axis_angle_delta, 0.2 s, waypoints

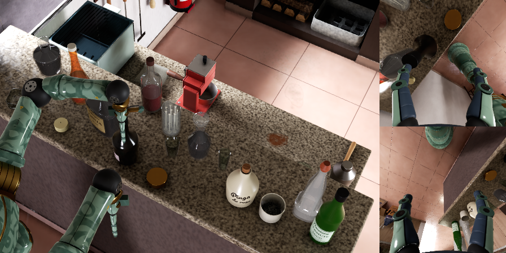R 358 41 354, 4 0 -100, -2 100 0, 83, tips 0 -50 96, 0 49 97. L 351 386 265, 3 0 -100, 4 -100 0, 83, tips 0 50 96, 0 -49 97. Camera 502 -579 1630, 3 58 -81, 100 -1 3

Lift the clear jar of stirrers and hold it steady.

right position: 0.5 1.3 -2.1; rotation: 0.06 -0.93 0.35 10.0
left position: 2.3 1.1 -0.4; rotation: 0.08 -0.63 0.78 11.6
